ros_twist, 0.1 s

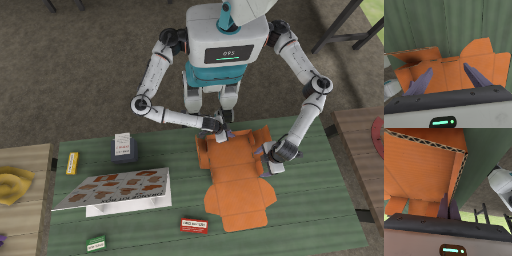R 394 43 29, -1 60 -80, -100 -3 -1, 3. L 581 130 106, 0 -3 -100, 100 4 0, 100. Base. Camera 713 -232 1053, -35 5 -94, 11 99 1

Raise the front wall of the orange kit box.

right_twist: {linear: {x: 0.000, y: 0.000, z: 0.000}, angular: {x: 0.00, y: 0.00, z: 0.00}}
right_gripper: {position: 0.000}
left_twist: {linear: {x: 0.011, y: 0.023, z: -0.206}, angular: {x: 0.00, y: 0.00, z: 0.00}}
left_gripper: {position: 0.100}
cmd_vel: {linear: {x: 0.000, y: 0.000}, angular: {z: 0.00}}
